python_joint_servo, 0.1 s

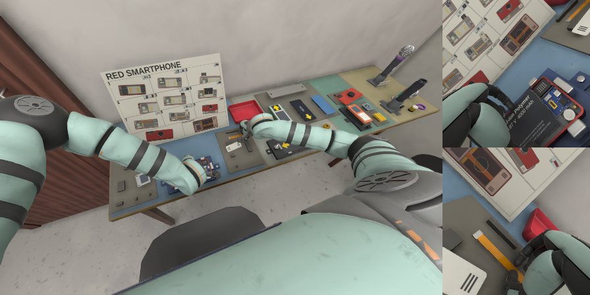R joints 25 57 -45 110 43 -74 84, 458 -280 3, 0 0 -100, 99 -10 0, 1, tips 14 30 90, 15 50 92, 6 37 62. L joints 93 15 -114 112 67 -91 163, 355 -19 25, -1 0 -100, -100 -1 1, 35, tips 14 -7 96, 13 -71 97, 6 -38 53. Torso joints 310. Base. Head -20 54. Camera 91 -27 585, 49 -20 -85, -34 -94 2
right.servo_j([0.444, 1.000, -0.784, 1.914, 0.744, -1.287, 1.473])
right.gripper.move(0.001)
right.move_thumb(0.014, 0.030, 0.090)
right.move_index(0.015, 0.050, 0.092)
right.move_middle(0.006, 0.037, 0.062)
left.servo_j([1.628, 0.265, -1.989, 1.946, 1.166, -1.593, 2.842])
left.gripper.move(0.035)
left.move_thumb(0.014, -0.007, 0.096)
left.move_index(0.013, -0.071, 0.097)
left.move_middle(0.006, -0.038, 0.053)
torso.move(0.310)
base.move(0.000, 0.000, 0.000)
head.move(-0.351, 0.951)

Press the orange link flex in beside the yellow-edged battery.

right.servo_j([0.442, 0.999, -0.786, 1.913, 0.743, -1.286, 1.473])
right.gripper.move(0.000)
right.move_thumb(0.014, 0.031, 0.090)
right.move_index(0.015, 0.045, 0.091)
left.gripper.move(0.037)
left.move_thumb(0.014, -0.006, 0.098)
left.move_index(0.013, -0.072, 0.099)
